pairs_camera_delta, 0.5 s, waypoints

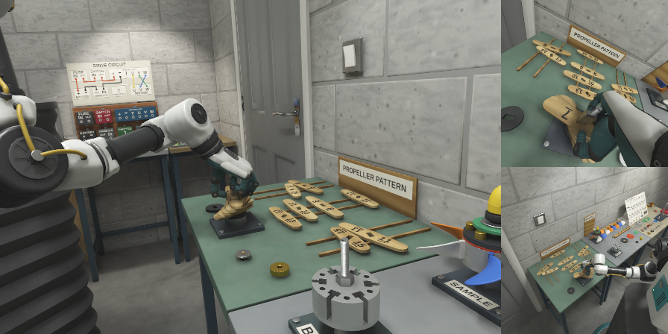R -40 75 789, -5 92 39, 98 -1 17, 20, tips 17 23 107, 17 70 109, 6 45 63, -10 43 56, -22 42 51. Base. Camera 322, -7 -97 -22

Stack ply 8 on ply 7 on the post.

position x=-1 y=-1 z=+0 grip=+9 thumb thumb_x=-1 thumb_y=-6 thumb_z=+0 index index_x=-1 index_y=+7 index_z=-1 middle middle_x=+0 middle_y=-2 middle_z=+8 ring ring_x=+0 ring_y=-2 ring_z=+5 little little_x=+0 little_y=-2 little_z=+5 | base forward=+0 left=+0 turn_left=+0.0
